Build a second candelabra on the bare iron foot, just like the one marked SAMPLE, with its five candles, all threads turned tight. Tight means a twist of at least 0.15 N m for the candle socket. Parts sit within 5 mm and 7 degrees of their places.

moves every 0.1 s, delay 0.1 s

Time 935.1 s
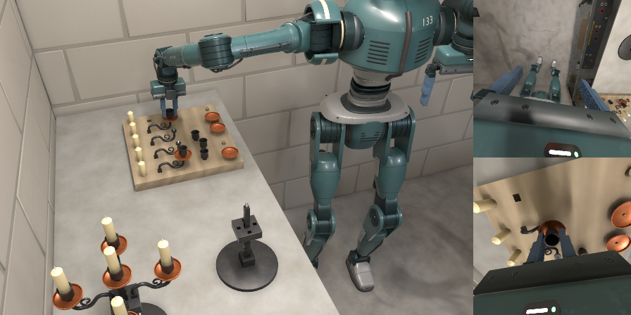C539 R436709566494600499597507524027e483625513 L618635462500600500401500489110e685593492

R500500500496554500500
R500500500497554500500
R501500500497554499500
R501500500496554499500
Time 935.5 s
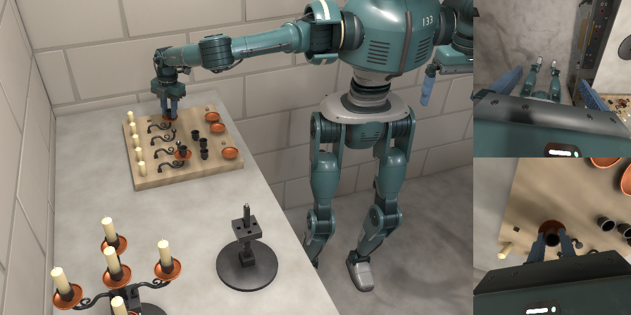C539 R436709566493600499583505444027e483625512 L618635462500600500401500489110e685593492

R501500500496554499500
R501500500496554499500
R501500500496554499500
R501500500496554499500e501503498
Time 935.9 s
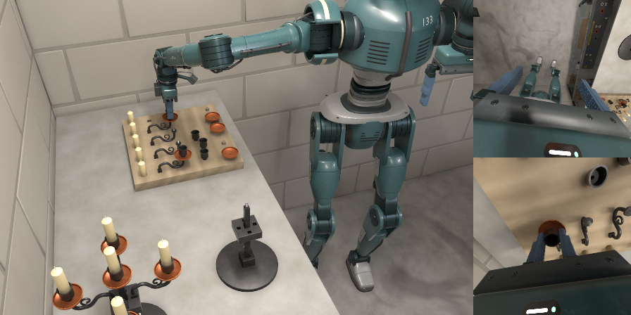C539 R436709566493600499516500401027e483625513 L618635462500600500401500489110e685593492

R501500500496554499500
R501500500497550499500
R500500500498531499500
hold
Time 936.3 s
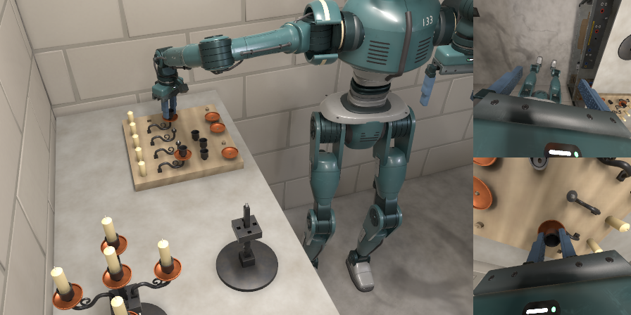C539 R436709566493600499440495420027e483626512 L618635462500600500401500489110e685593492

hold
R500500500500500500500
R500500500500496500510
R500500500502476501500
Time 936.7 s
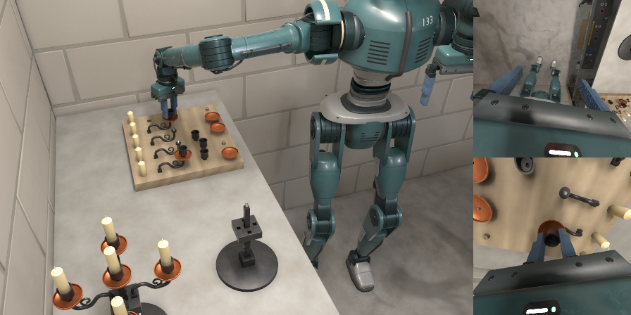C539 R436709566494600499432495427027e483626512 L618635462500600500401500489110e685593492

R500499500503455501500
R500499499503446501500
R500500500504445501500
R500500500504445501500
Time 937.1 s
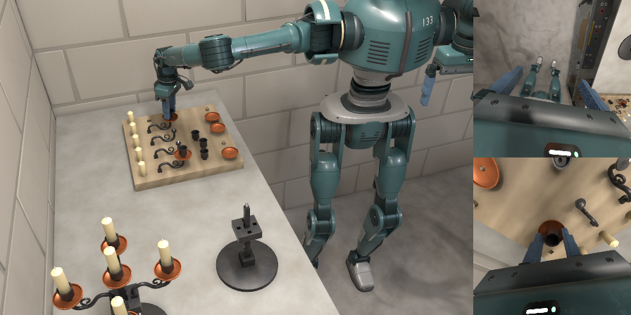C539 R436709566493600499483497402037e483625512 L618635462500600500401500489110e685593492

R500500500504444500500
R500500500504444500500e501503498
R500500500504444501500
R500500500504444501500
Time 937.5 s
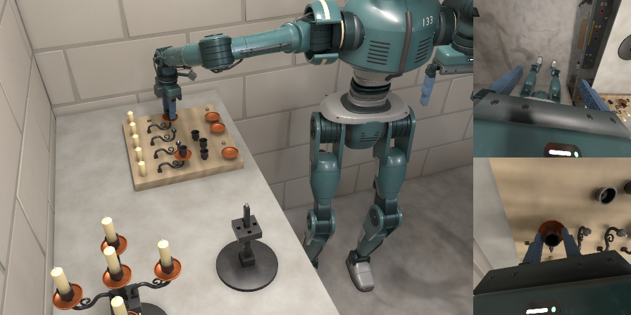C539 R436709566493600499562503422037e483626512 L618635462500600500401500489110e685593492

R500500500504444501500
R500500500503445500500
R500500500503445500500
R500500500504444501500
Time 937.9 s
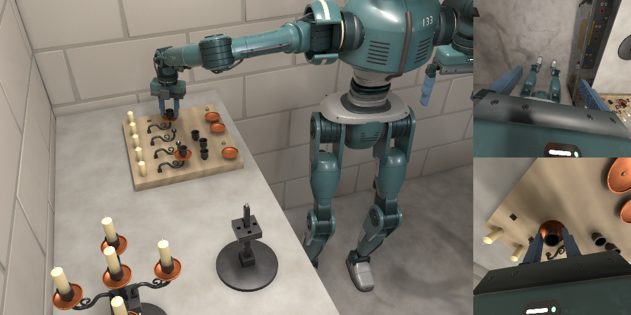C539 R436709566493600499600506496037e483625512 L618635462500600500401500489110e685593492

R500500500504449501500
R500500500502468501500
hold
R500500500500499500500
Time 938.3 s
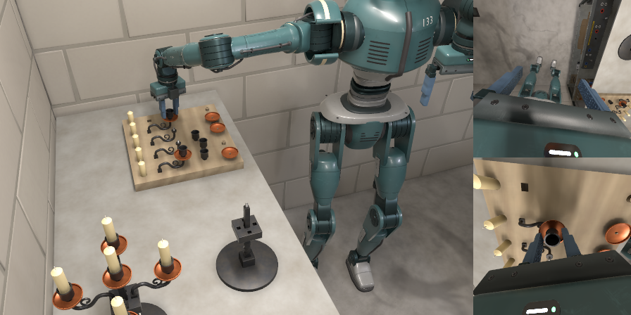C539 R436709566493600499579506561037e483625513 L618635462500600500401500489110e685593492

hold
R500500500500500500463
hold
hold
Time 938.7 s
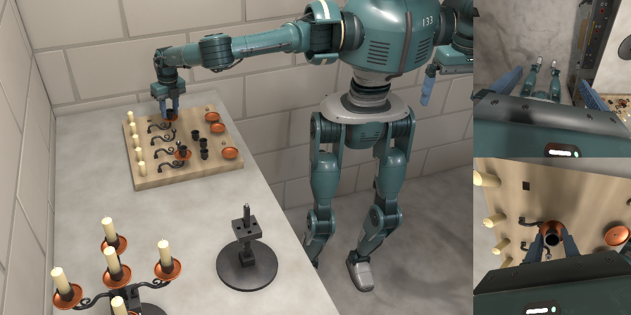C539 R436709566493600499578506562031e483625513 L618635462500600500401500489110e685593492

hold
R500500500500503500500
R500500500499521499500
R500501500498540499500
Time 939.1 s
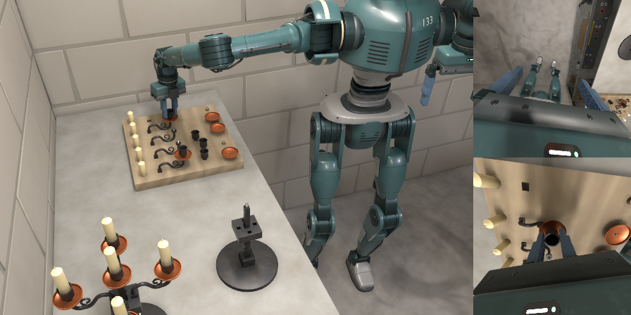C539 R436709566493600499582506557028e483625513 L618635462500600500401500489110e685593492

R500501500497547499500
R500501499497549499500e500504499
R500501499497548499500
R500501500497548499500
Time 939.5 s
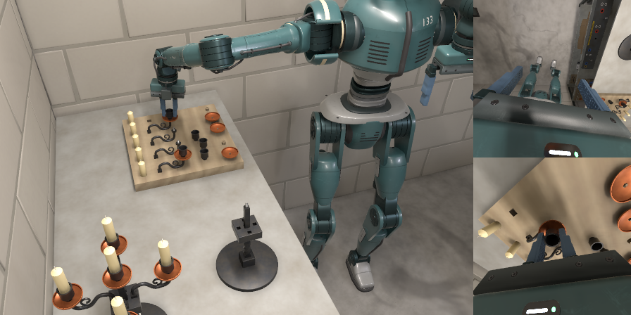C539 R436709566494600499599506489028e483625512 L618635462500600500401500489110e685593492

R500501500497549499500
R500501500497547499500
R500501500497537500500
R500501500498528500500
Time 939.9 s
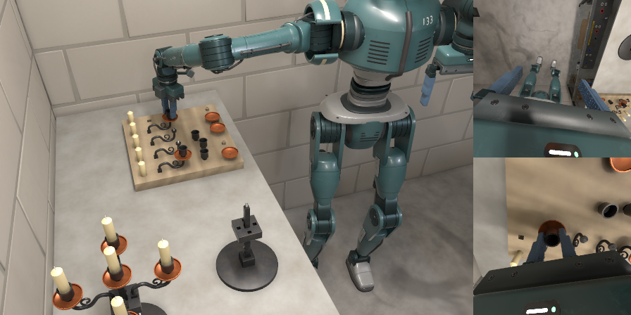C539 R436709566494600499568504427028e483626512 L618635462500600500401500489110e685593492

R500501500499524500500
R500500500499523499500
R500500500498523499500
R500501500498523500500
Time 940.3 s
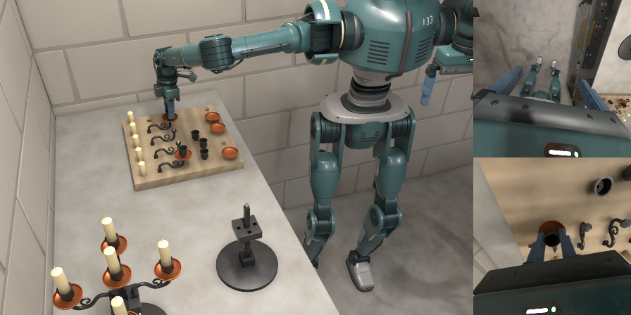C539 R436709566494600499537501407028e483625512 L618635462500600500401500489110e685593492

R500501501499523500500
R500500501499521500500
R500500501499516500500
R500500500501493500500
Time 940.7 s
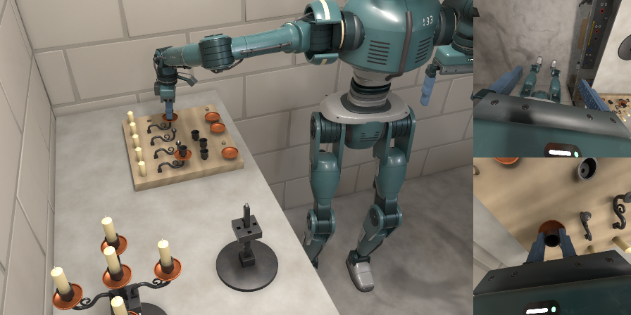C539 R436709566494600499506499400028e483625513 L618635462500600500401500489110e685593492

hold
hold
hold
hold
R499500499499505500500
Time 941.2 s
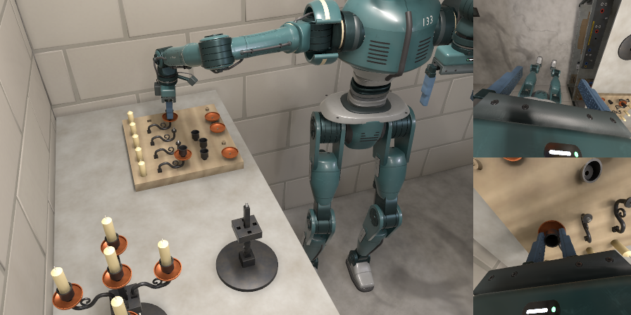C539 R436709566494600500514500401028e483625512 L618635462500600500401500489110e685593492

R499500499499510500500
R499501501499508500500
R500501501500504500500
hold
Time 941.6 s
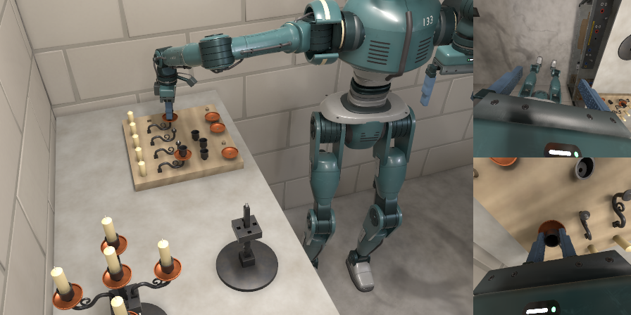C539 R436709565494600498505499400028e483625513 L618635462500600500401500489110e685593492

hold
R500501501500508500500
R500501501499515500500
R500500501499511500500
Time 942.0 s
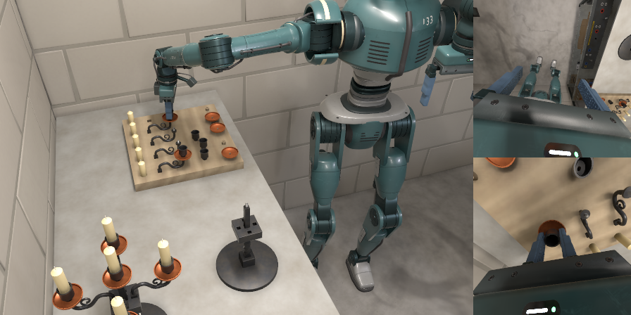C539 R436709565494600499500499400028e483625512 L618635462500600500401500489110e685593492

hold
hold
hold
R500500500500508500500
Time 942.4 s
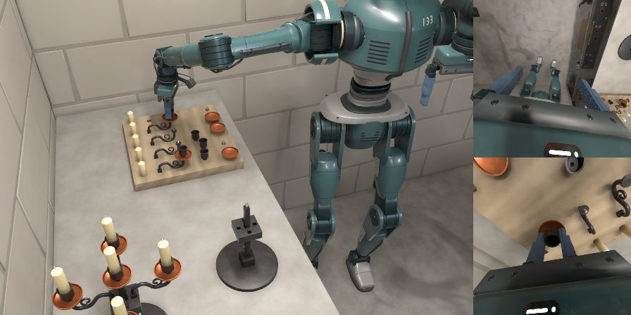C539 R436709566493600498490498400028e483625513 L618635462500600500401500489110e685593492

R500500500500514499500
R500500500500510499500
hold
hold
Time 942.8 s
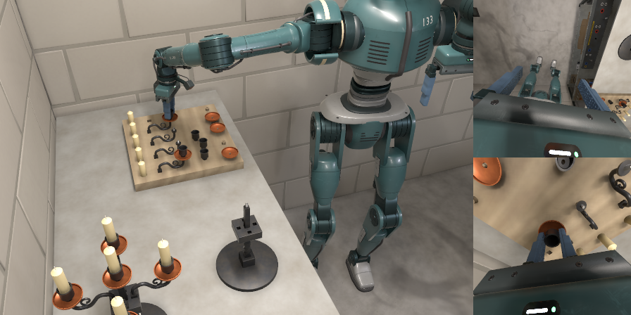C539 R436709566494600499477498403028e483625513 L618635462500600500401500489110e685593492

R500500500499508500500
R500500500499515500500
R500500501499511500500
hold
